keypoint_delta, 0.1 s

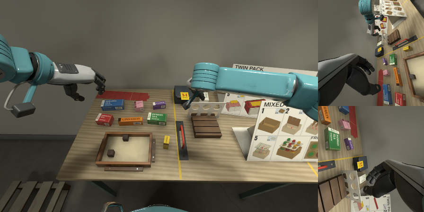R 178 388 412, 53 84 14, -34 6 94, 16, tips 16 31 124, 24 63 125, 7 62 125. L -217 278 306, -16 94 30, -79 6 -61, 42, tips 15 -18 125, 24 -75 125, 6 -75 125. Base. Head 0 48. Camera 649, 0 74 67, 100 0 0

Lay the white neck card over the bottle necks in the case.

R485538535510491489522491483t500501500i500499500m500499500 L500500500503500503496501497t500500500i500500500m500499500 E500500
